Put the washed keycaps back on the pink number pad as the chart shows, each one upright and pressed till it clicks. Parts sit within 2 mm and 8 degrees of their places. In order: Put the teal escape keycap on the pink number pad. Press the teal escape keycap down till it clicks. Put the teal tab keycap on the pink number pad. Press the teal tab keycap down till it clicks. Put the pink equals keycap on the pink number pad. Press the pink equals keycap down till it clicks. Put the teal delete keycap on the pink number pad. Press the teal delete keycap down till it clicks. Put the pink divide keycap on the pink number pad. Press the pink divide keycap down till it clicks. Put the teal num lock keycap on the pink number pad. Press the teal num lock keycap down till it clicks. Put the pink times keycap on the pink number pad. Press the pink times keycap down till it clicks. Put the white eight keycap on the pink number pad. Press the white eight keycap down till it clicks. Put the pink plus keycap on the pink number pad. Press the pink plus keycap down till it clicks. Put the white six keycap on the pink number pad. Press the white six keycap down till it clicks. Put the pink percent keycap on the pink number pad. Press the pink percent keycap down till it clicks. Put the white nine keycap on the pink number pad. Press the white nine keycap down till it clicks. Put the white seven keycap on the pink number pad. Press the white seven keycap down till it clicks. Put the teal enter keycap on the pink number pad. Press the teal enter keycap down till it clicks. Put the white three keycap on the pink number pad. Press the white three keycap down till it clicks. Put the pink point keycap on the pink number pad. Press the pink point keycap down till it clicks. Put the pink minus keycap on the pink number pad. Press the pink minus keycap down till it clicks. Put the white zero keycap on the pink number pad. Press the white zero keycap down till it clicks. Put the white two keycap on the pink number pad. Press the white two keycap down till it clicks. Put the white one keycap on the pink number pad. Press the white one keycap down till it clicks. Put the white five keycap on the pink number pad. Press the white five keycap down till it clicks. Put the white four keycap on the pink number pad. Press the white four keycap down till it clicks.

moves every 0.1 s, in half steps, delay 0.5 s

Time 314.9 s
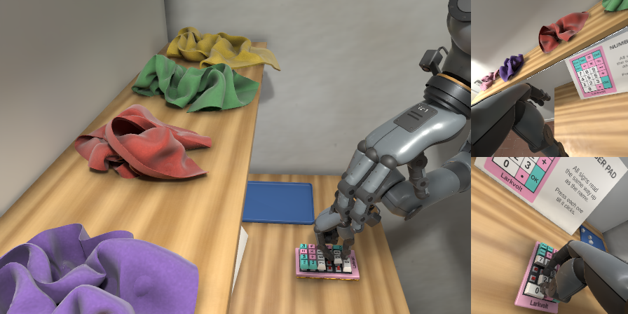C528 R550666446518598498408518536005t516529624i524558625m506544573r487540564e641626483 L544579370501600500595499532096t517513622i529394623m506393625r482393621e609542298

Ri500503501
R500500500
R500498500500500502500t501500500i500503501
R502488500502500518500
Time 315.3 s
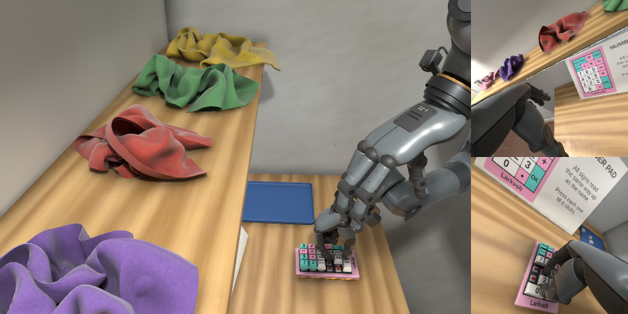C528 R550666446518598498408518536011t516524624i525561624m506544573r487540564e641626483 L544579370501600500595499532096t517513622i529394623m506393625r482393621e609542298

R502480502504500536500e544478525
R499480504505500552500t500501500i500501500e560468532
R495486505507500560500t500504500m500500501r500500501e561468525
R496500501505498540500t500504500r500500502e539480512
R500516498t500504500m500500501
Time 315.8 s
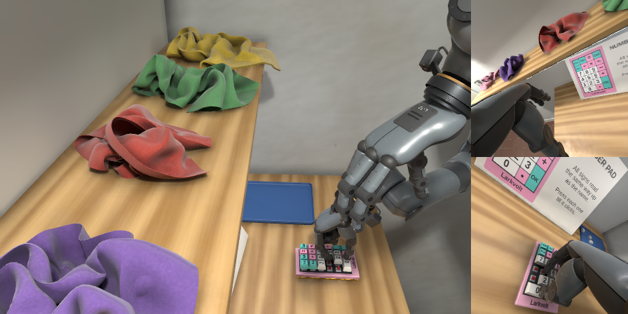C528 R550666446516599498408516536014t516523624i525563625m506544573r487540564e643625484 L544579370501600500595499532096t517513622i529394623m506393625r482393621e609542298

R498530498498500502500m500500501
R498534498
R500534502
hold
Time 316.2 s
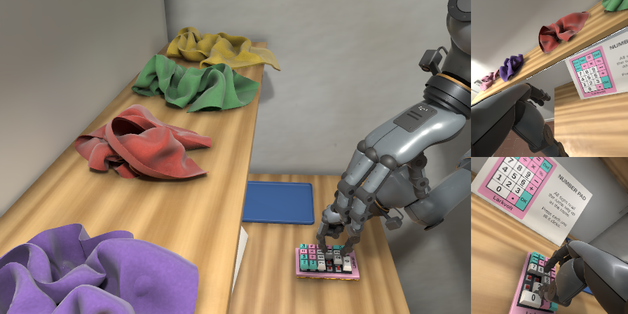C528 R549662447480598503409481536013t517525624i525564625m506544573r487540565e654620489 L544579370501600500595499532096t517513622i529394623m506393625r482393621e609542298

Rt502497501
Rt502495502
R493526506t502495502
R493504506t502495502
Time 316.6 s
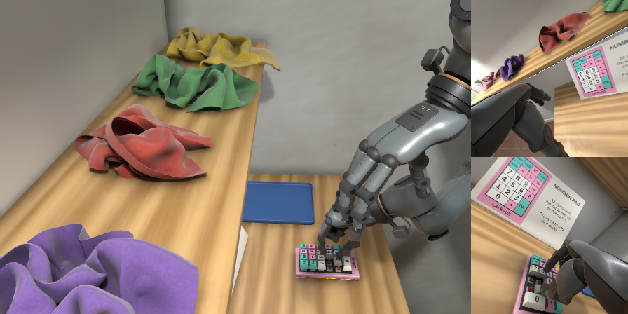C528 R549664446477597502409478536008t516530623i525564625m506543574r487540566e655620488 L545579369500600500595500532096t517513622i529394623m506393625r482393621e609542298

R493482506t502494502
R489472506502508500500t501494502e493504495
R488470513502516498500t500497501e487510487
R479470533499530494500t499501500e475522471
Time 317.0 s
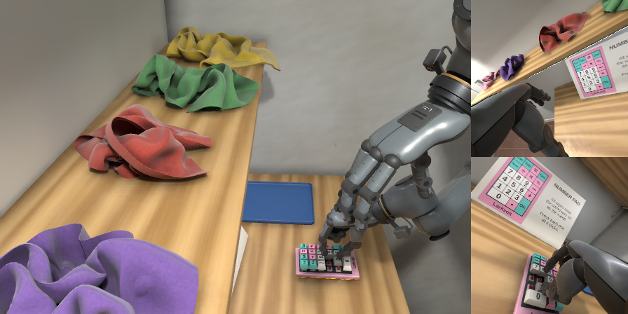C528 R549665446478597501409479536007t516531622i525564625m506543574r487540566e655620488 L545579369500600500595500532096t517513622i529394623m506393625r482393621e609542298

R464470559497544488500t499503499e458534456
R445472584495558485500e430542444
R430476601492568481500e401540440
R424482609488572482500e379530445
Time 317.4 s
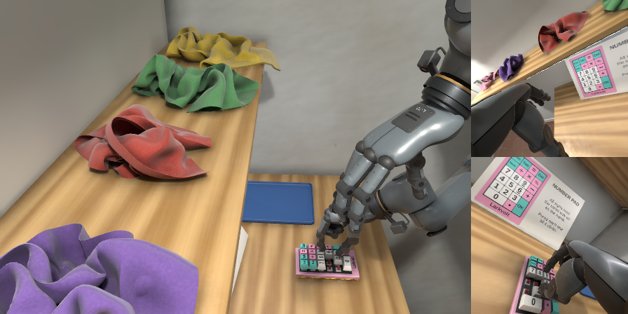C528 R547661447479598503410480539013t518525625i525564625m506543574r487540566e653621487 L543580370501600500595499532096t517513622i529394623m506393625r482393621e609542298

R424484609486572485500e367516456
R421488607492572490500e364502471
R417490606497572497500e363484483
R412492603502572500500e362468489
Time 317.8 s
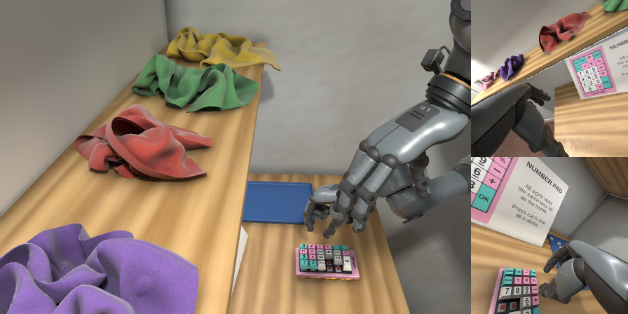C528 R536654465491600505433491573010t517528624i525564625m506543575r487540566e639629476 L544579370501600500595499532096t517513622i529394623m506393625r482393621e609542298

R411494598502570502500e359450494
R416494582502564502500e370440498
R426496563502552502500
R446496543502536502500
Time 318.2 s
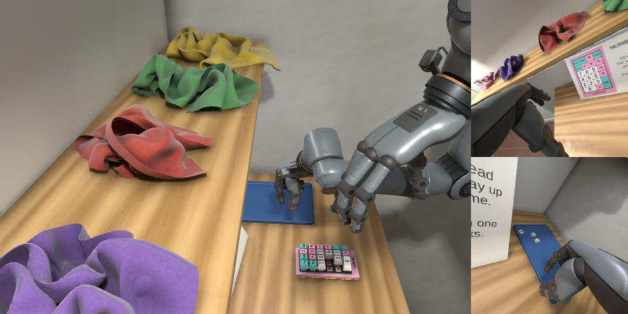C528 R520652488500600499479501598010t517528624i525564625m506543575r487540566e611629469 L544579370501600500595500532096t517513622i529394623m506393625r482393621e609542298

R467496526500522502500
R487498513500510502500
R497498505
hold
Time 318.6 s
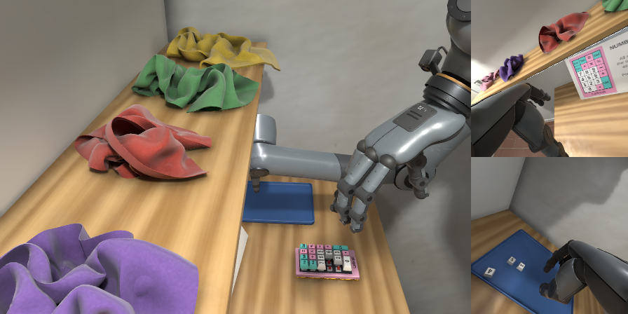C528 R504651504501600499522500598010t517528624i525564625m506543575r487540566e583617468 L544580370501600500595499532096t517513622i529394623m506393625r482393621e609542298

hold
L500502500
R500510500e498508500 L500510500e500508500
R500526500e498524500 L500526500e500524500
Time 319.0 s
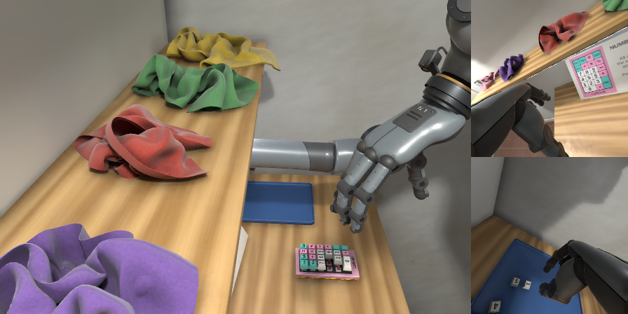C528 R498651509500600499535500594010t517528624i525564625m506543575r487540566e577612468 L544579370501600500595499532096t517513622i529394623m506393625r482393621e609542298

R500542500e500538500 L500542500e500538500
R500550500e500542500 L500550500e500544498
R500546500e500540500 L500546498e500542498
R500540500e498538500 L500540498e500540500
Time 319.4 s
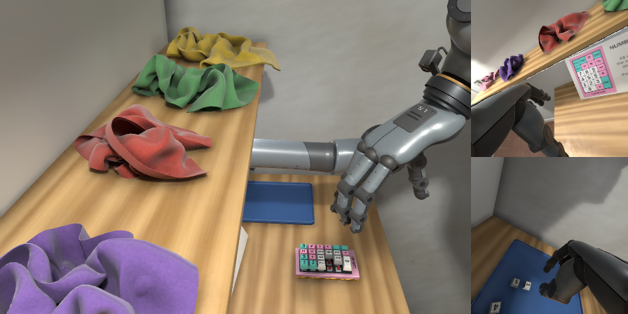C528 R497652509500600500535500594010t517528624i525564625m506543575r487540566e577613468 L544580370501600500595499532096t517513622i529394623m506393625r482393621e609542298

R500530500e498538500 L502530500e500536500
R500516500e498528500 L502516502e500524502
hold
L500498500
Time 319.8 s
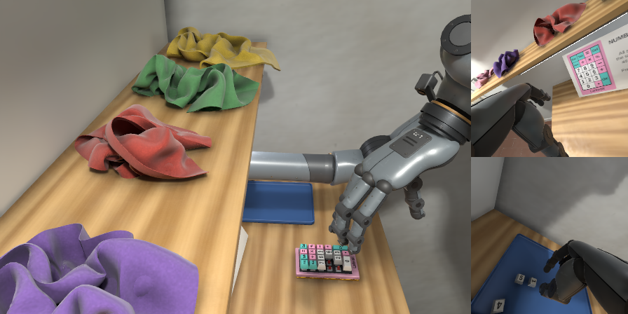C528 R497662509500600500535500594010t517528624i525564625m506543575r487540566e577621468 L544590370501600500595499532096t517513622i529394623m506393625r482393621e609551298

hold
hold
R499510506
R498520511
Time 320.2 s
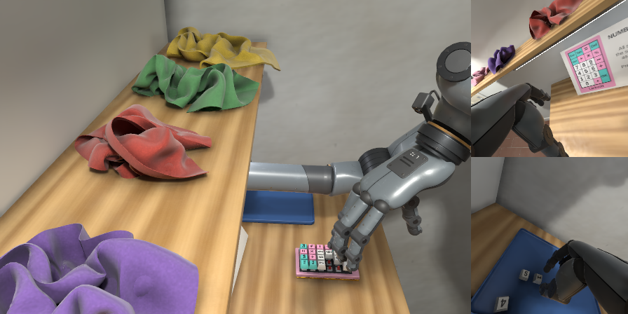C528 R497666509500600500535500594010t517528624i525564625m506543575r487540566e577627468 L544594370501600500595499532096t517513622i529394623m506393625r482393621e609556298

R498526509
R498526502
R500516500
hold
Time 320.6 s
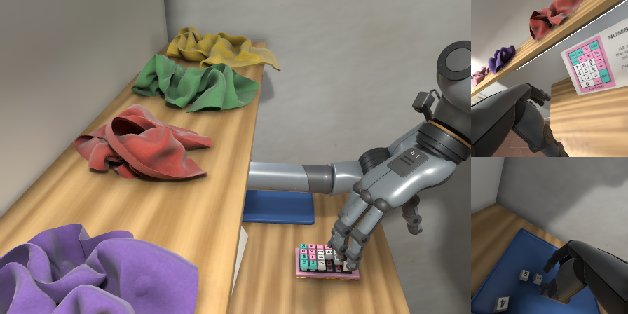C528 R497667509500600500535500594010t517528624i525564625m506543575r487540566e577626468 L544594370501600500595499532096t517513622i529394623m506393625r482393621e609556298

hold
R502500500
hold
Rt500503500i500497500
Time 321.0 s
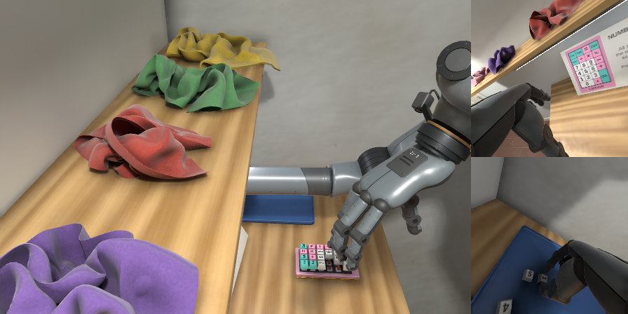C528 R497671511500600500535500594010t517528624i525564625m506543575r487540566e576626468 L544594370501600500595499532096t517513622i529394623m506393625r482393621e609556298

Rt500505500i500495500
Rt500505500i500495500
Rt500505500i500495500
Rt500505500i500494500
Rt500502499i500498499
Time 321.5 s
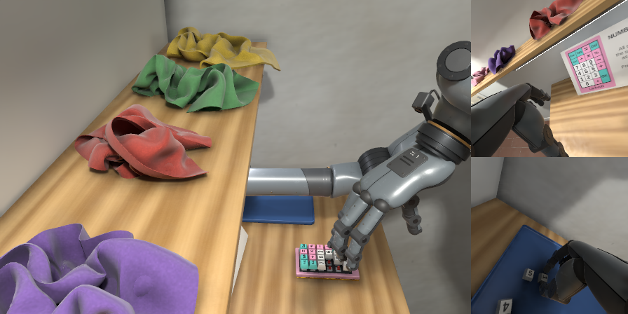C528 R497671511500600500535500594009t517528624i525564625m506543575r487540566e577626468 L544594370501600500595499532096t517513622i529394623m506393625r482393621e609556298

Rm500500499r500500499
Rm500500498r500500498
hold
hold
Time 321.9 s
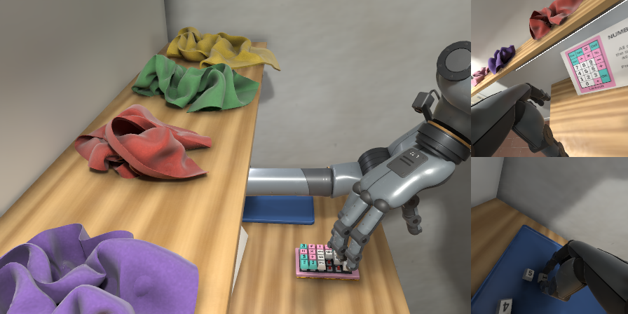C528 R497671510500600500535500594003t517532624i525560626m506543575r487540566e577626468 L544594370501600500595499532096t517513622i529394623m506393625r482393621e609556298

R500498500
R500488500
R500476500
R500474500
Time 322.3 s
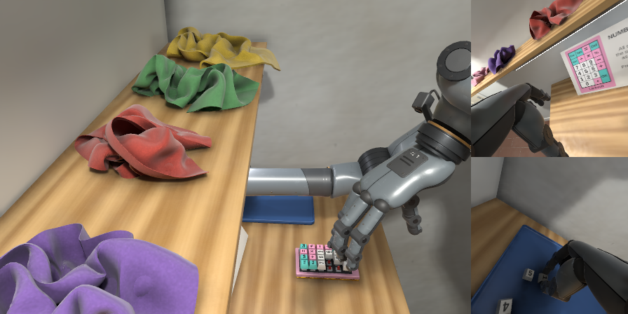C528 R497672510500600500535500594003t517532623i525560625m506544573r487540564e577626468 L544594370501600500595499532096t517513622i529394623m506393625r482393621e609556298

R500478500
R500488500
hold
hold
R500498500
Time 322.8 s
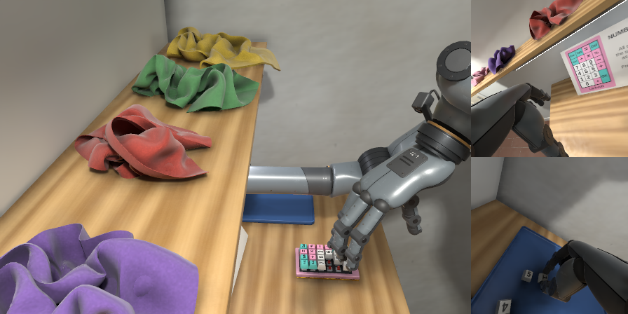C528 R497668510500600500535500594003t517532623i525560625m506544573r487540564e576626468 L544594370501600500595499532096t517513622i529394623m506393625r482393621e609556298

R500490500e498490500 L500490500e500490500
R500474500e500474500 L500474500e500474500
R500458500e500460500 L500458500e500460500
R502450500e500456500 L502450500e500454500
R502448500e498456502 L502450500e500454500
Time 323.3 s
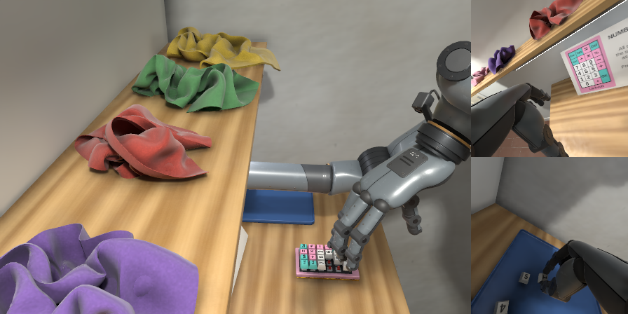C528 R497666510500600500535500594003t517532623i525560625m506544573r487540564e576626468 L544594370501600500595499532096t517513622i529394623m506393625r482393621e609556298

R502456500e500458500 L500456500e500458500
R500472500e500460500 L500470500e500464500
R500490500 L500488500
hold
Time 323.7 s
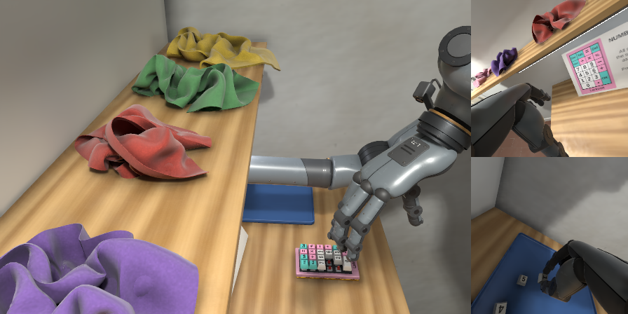C528 R497660510500600500535500594003t517532623i525560625m506544573r487540564e576619468 L544588370501600500595499532096t517513622i529394623m506393625r482393621e609549298

R500500500
hold
hold
R503498497500494500500
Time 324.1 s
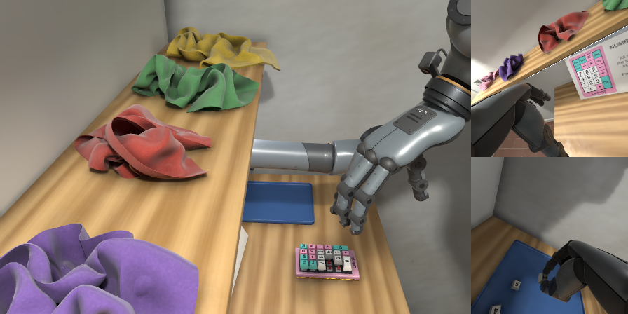C528 R497652510500600500535500594003t517532623i525560625m506544573r487540564e576611469 L544579370501600500595499532096t517513622i529394623m506393625r482393621e609541298

R507498494500484500500
R516500490500468500500
R521502485500454500500
R528502479500440500500
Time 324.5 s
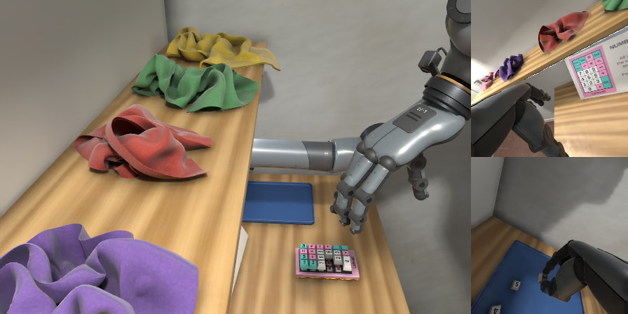C528 R497652510500600500535500594003t517532623i525560625m506544573r487540564e576612469 L544580370501600500595499532096t517513622i529394623m506393625r482393621e609542298

R532500477500430500500
R535500472500426500500
R534500470500426500500e592526537
R534502468500426500500e589516542
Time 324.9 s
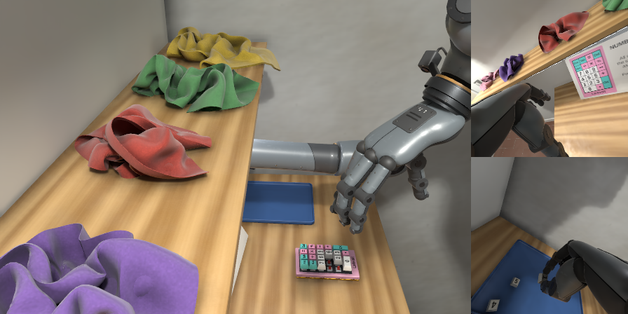C528 R499652509500600500518500598003t517532623i525560625m506544573r487540564e585618470 L544580369501600500595499532096t517513622i529394623m506393625r482393621e609542298

R536502468500424498500
R535502466498424498500
R535502464498424500500
R534502460498426498500
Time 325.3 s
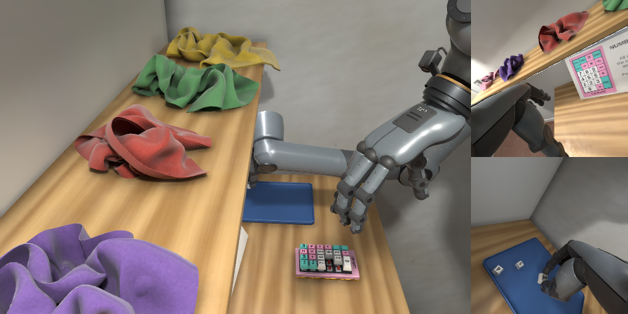C528 R507652502500600501460499592003t517532623i525560625m506543573r487540564e605626477 L544580370501600500595499532096t517513622i529394623m506393625r482393621e609542298

R534502458499426496500e552476552
R533502454499424494500
R532504452499424494500
R533504448501424494500
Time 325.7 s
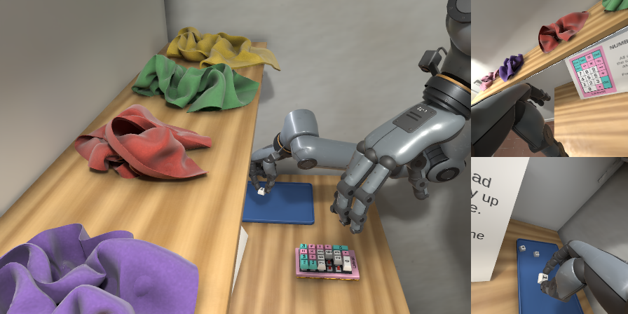C528 R514652495500600501421500562003t517532623i525560625m506544573r487540564e622626485 L544580370501600500595499532096t517513622i529394623m506393625r482393621e609542298

R537504443500424492500
R541504438502426491500
R545506433503424493500
R547510424503424495500
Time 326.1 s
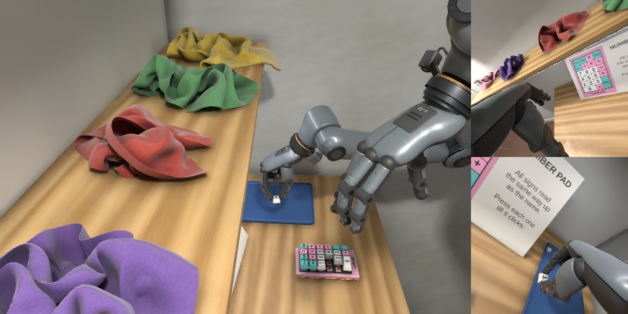C528 R521652485502600502400502510003t517532623i525560625m506543573r487540564e632621496 L544580370501600500595499532096t517513622i529394623m506393625r482393621e609542298

R550512413505426495500
R557516404505432495500
R558522399505438495500
R550524409503454497500e475508491
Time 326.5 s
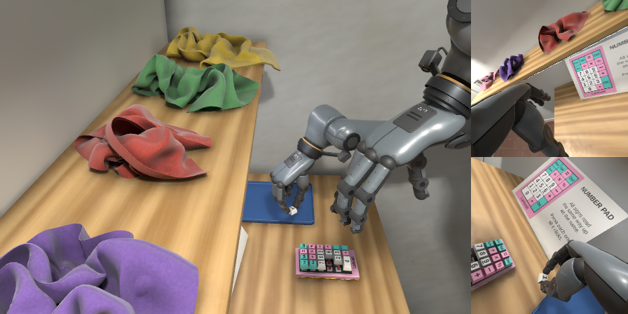C528 R531654471505600507415508448003t517532623i525560625m506543573r487540564e633613506 L544580370501600500595499532096t517513622i529394623m506393625r482393621e609542298

R537526426502472498500
R524522452502486498500
R513518477500492500500
R504510491
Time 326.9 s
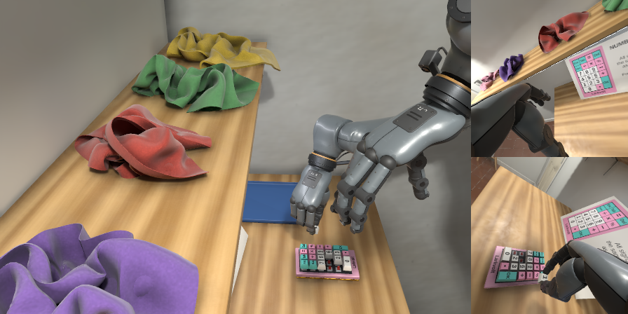C528 R542656453503599512447512416003t517532623i525560625m506543573r487540564e629610510 L544580370501600500595499532096t517513622i529394623m506393625r482393621e609542298

R502504498
hold
hold
R500502502500504500500
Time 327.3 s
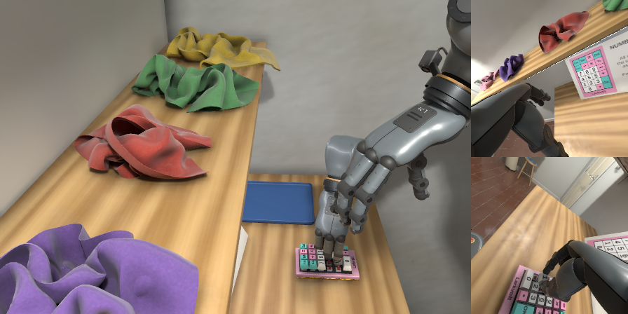C528 R549662439501599515465514407003t517532623i525560625m506543573r487540564e626612507 L544580369501600500595499532096t517513622i529394623m506393625r482393621e609542298

R503506503500508500500
R502510502
R500512500
R500512500
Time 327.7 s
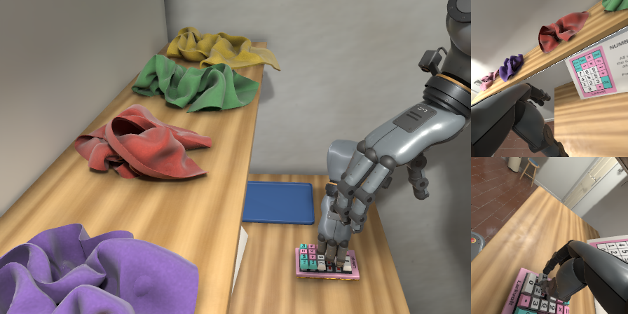C528 R550662439501599514465514407003t517532623i525560625m506543573r487540564e626612507 L544580370501600500595499532096t517513622i529394623m506393625r482393621e609542298

R500510500
hold
hold
hold
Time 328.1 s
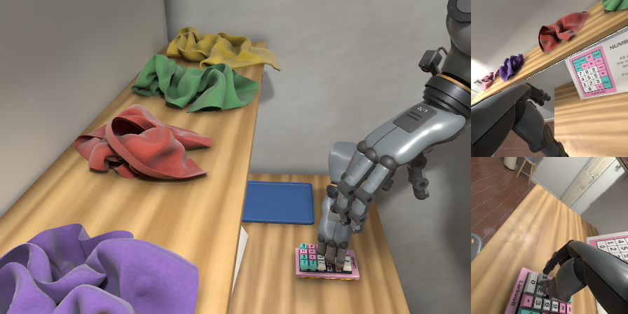C528 R550664439502599514462514409003t517532623i525560625m506543573r487540564e628613506 L544580370501600500595499532096t517513622i529394623m506393625r482393621e609542298

Rt501501500i500499500
Rt500499500i500499500
Ri500501500
Rt500498500i500502500
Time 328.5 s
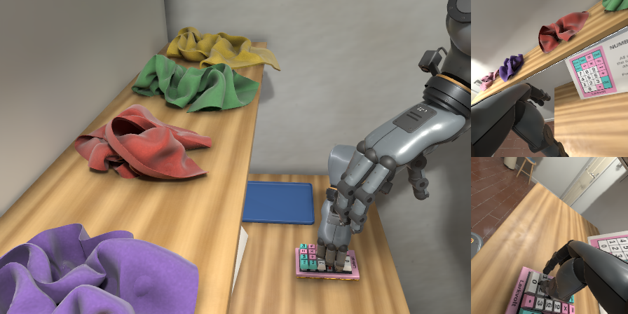C528 R550666439501599514462514409003t517532623i525560625m506543573r487540564e628613506 L544580370501600500595499532096t517513622i529394623m506393625r482393621e609542298

Rt500497500i500503500
Rt500496500i500503500
hold
Rt500497500
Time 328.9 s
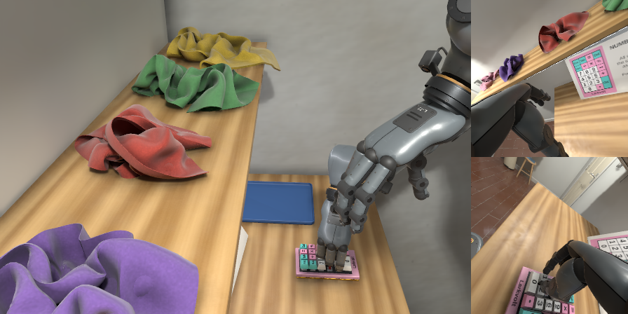C528 R550666439501599514462514409004t517532623i525560625m506543573r487540564e628613506 L544580370501600500595499532096t517513622i529394623m506393625r482393621e609542298

hold
hold
R500494502492500500500
R500484502476500503500
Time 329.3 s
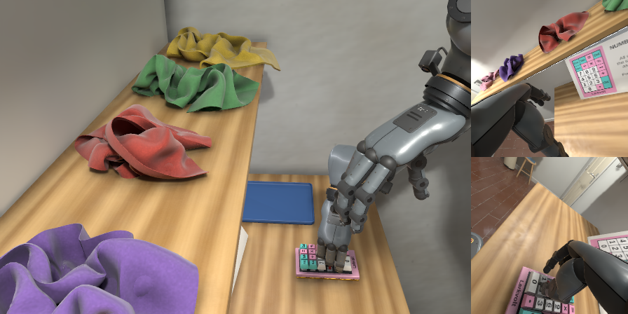C528 R550666439501599514462514409010t517527623i525564625m506543573r487540564e628613506 L544580370501600500595499532096t517513622i529394623m506393625r482393621e609542298

R500482498460500505500
R500486490448498505500t500501500i500501500m500500501r500500501
R498496490456500506500r500500502
R497508495478502503500m500500502
R498520498494500501500
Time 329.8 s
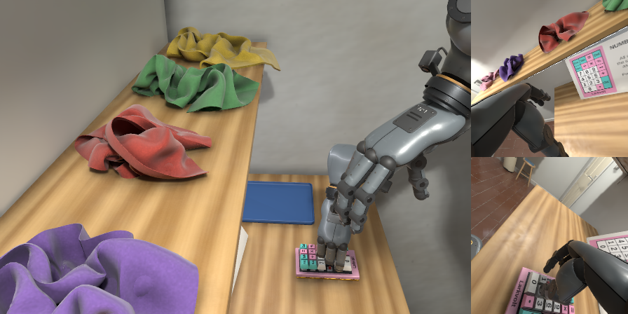C528 R550664439501600506462506408011t517527623i525564625m506544573r487540564e630612507 L544580369501600500595499532096t517513622i529394623m506393625r482393621e609542298

R500532498
R502534500e503512487
Rt499500501
R499530496
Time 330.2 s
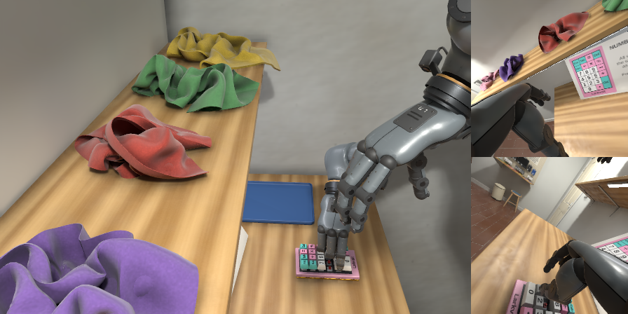C528 R549663437497598478462479410010t517527623i525565625m506543574r487540566e637612507 L544580370501600500595499532096t517513622i529394623m506393625r482393621e609542298

hold
Rt499496502
R499516494 L493502497
R499492494t498495502
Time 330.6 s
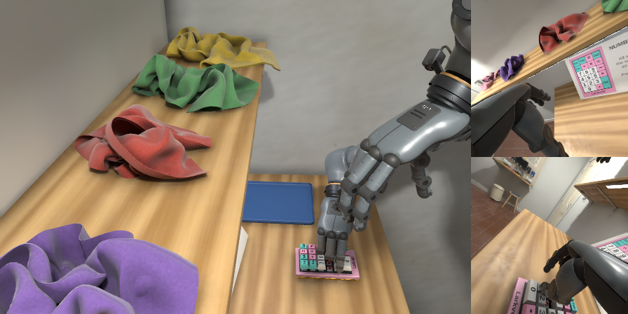C528 R550664437496598479462479410007t517531622i525565625m506543575r487540566e637613506 L545579370500600500595500532096t517513622i529394623m506393625r482393621e609542298

R498478498498504498500
R494478511500512500500
R490486531504528501500t500500499
R484490550508544498500t501502499 L505498503
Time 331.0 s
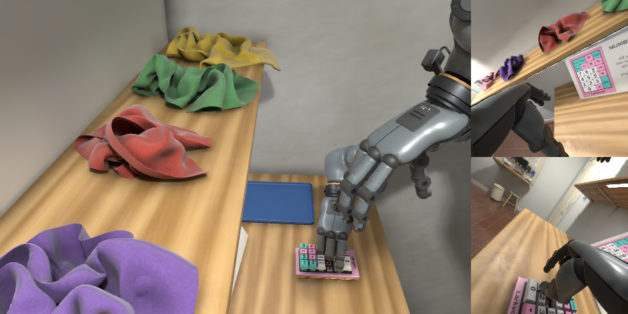C528 R549664437497598479462480410008t517530623i525565625m506543575r487540566e637613506 L545579370500600500595500532096t517513622i529394623m506393625r482393621e609542298

R470490570511560495500
R456492589513574493500e541526454 L498500502
R443496605514584491500
R433498615514586489500
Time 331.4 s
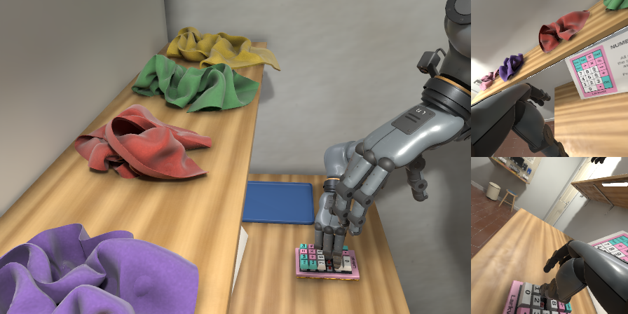C528 R548661439496598481453481414012t516526624i525565625m506543575r487540566e640612506 L544580369501600500595499532096t517513622i529394623m506393625r482393621e609542298

R426498619512582489500 L502500498
R420502620508576490500 L500500498
R414504619507568492500
R409506616503558497500
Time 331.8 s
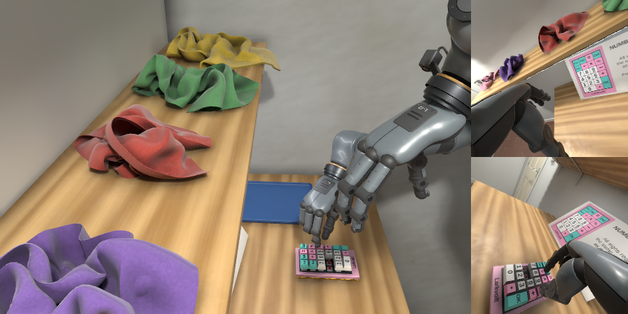C528 R539659458494600492415491447010t517528624i525565625m506543575r487540566e647617498 L544579370501600500595499532096t517513622i529394623m506393625r482393621e609542299

R403508609502548500500 L500502500
R395512601502540502500
R396514585502530502500
R406516564502520502500
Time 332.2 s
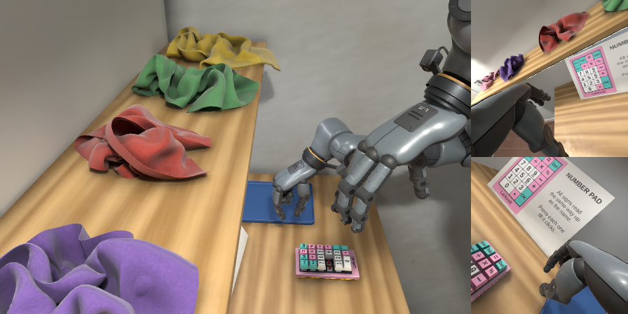C528 R522660484500600499400500500010t517528624i525565625m506543575r487540566e635624490 L544579370501600500595499532096t517513622i529394623m506393625r482393621e609542298

R428516545502512502500
R453512527502506502500
R476506511
R491502504
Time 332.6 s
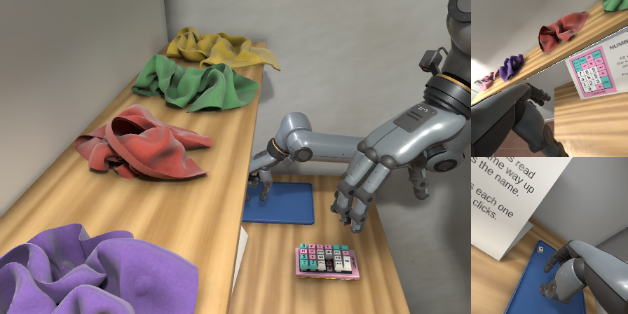C528 R501663506501600499405501530010t517528624i525565625m506543575r487540566e612623489 L544580370501600500595500532096t517513622i529394623m506393625r482393621e609542298

R498500500502500502500
hold
hold
R493510497
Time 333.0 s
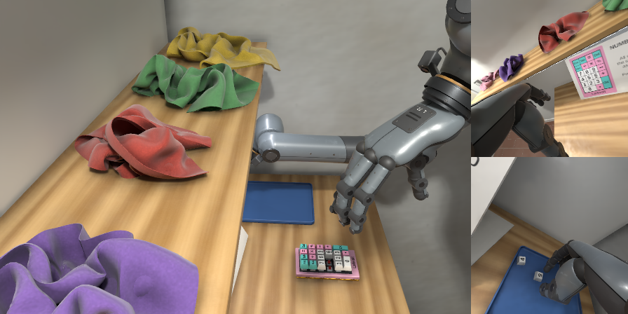C528 R490666512501600499407501536010t517528624i525565625m506543575r487540566e600619488 L544580370501600500595499532096t517513622i529394623m506393625r482393621e609542298

R487520497
R489526496
R496524499
R500516498
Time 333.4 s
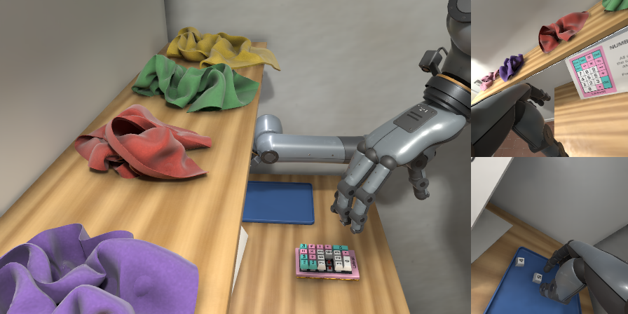C528 R490666513500600500407500536010t517528624i525565625m506543575r487540566e600619488 L544580370501600500595499532096t517513622i529394623m506393625r482393621e609542298

hold
hold
hold
Rt500503500i500497500
